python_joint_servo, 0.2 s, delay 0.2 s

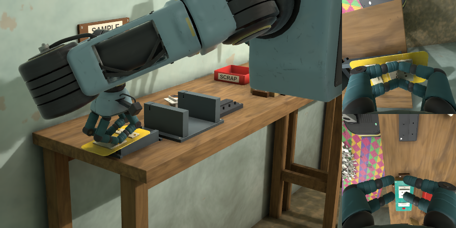R joints 104 91 -104 108 -90 89 -163, 393 -432 144, 0 0 -100, 100 0 0, 14, tips 19 -15 109, 19 15 109, -19 15 109, -19 -15 110. L joints 59 45 -76 111 -117 83 145, 439 144 26, 11 -9 -99, 17 98 -7, 0, tips 19 6 109, 19 -6 109, -19 -5 108, -19 5 108. Torso joints 673. Base. Camera -313 898 434, 59 -75 -31, -79 -62 0
right.servo_j([1.809, 1.596, -1.822, 1.885, -1.568, 1.554, -2.853])
right.gripper.move(0.014)
right.move_thumb(0.019, -0.015, 0.109)
right.move_index(0.019, 0.015, 0.109)
right.move_middle(-0.019, 0.015, 0.109)
right.move_ring(-0.019, -0.015, 0.110)
left.servo_j([1.032, 0.777, -1.328, 1.944, -2.040, 1.455, 2.530])
left.gripper.move(0.000)
left.move_thumb(0.019, 0.006, 0.109)
left.move_index(0.019, -0.006, 0.109)
left.move_middle(-0.019, -0.005, 0.108)
left.move_ring(-0.019, 0.005, 0.108)
torso.move(0.673)
base.move(0.000, 0.000, 0.000)

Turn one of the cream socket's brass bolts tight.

right.servo_j([1.808, 1.595, -1.822, 1.882, -1.568, 1.553, -2.855])
right.gripper.move(0.013)
right.move_middle(-0.019, 0.016, 0.109)
left.servo_j([1.041, 0.779, -1.342, 1.947, -2.027, 1.423, 2.325])
left.move_thumb(0.019, -0.006, 0.099)
left.move_index(0.019, 0.010, 0.094)
left.move_middle(-0.019, 0.011, 0.093)
left.move_ring(-0.019, -0.011, 0.094)
